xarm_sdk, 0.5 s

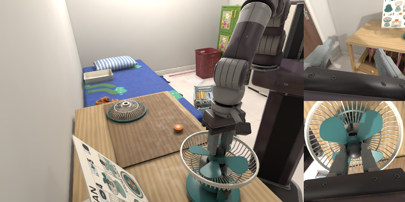R 552 -257 185, 1 -1 -100, 72 -70 1, 31. L 318 222 181, 97 -21 -7, -22 -93 -30, 94. Base. Camera 983 -205 564, -75 -46 -48, -50 87 -5
right.set_servo_cartesian([552.0, -257.0, 185.4, 179.3, 0.0, 45.8])
right.set_gripper_position(278)
left.set_servo_cartesian([318.0, 222.4, 180.6, -103.1, -71.8, -89.8])
left.set_gripper_position(850)
base.move(0.0, 0.0, 0.0)

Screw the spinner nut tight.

right.set_servo_cartesian([552.1, -257.1, 186.1, 179.3, 0.0, 45.8])
right.set_gripper_position(396)
left.set_servo_cartesian([317.9, 222.4, 180.7, -103.0, -71.8, -89.9])
base.move(0.1, 0.2, 0.0)
